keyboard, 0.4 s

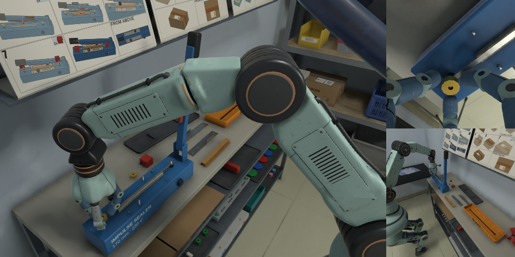R -207 559 445, 1 100 0, 96 -1 -29, 26, tips 0 -21 147, 18 10 146, -18 10 147. Base. Camera 1489, 1 57 82, 100 -1 0

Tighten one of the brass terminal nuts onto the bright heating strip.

> x23 thumb 0 8 -1 index -7 -4 -1 middle 5 -3 -2
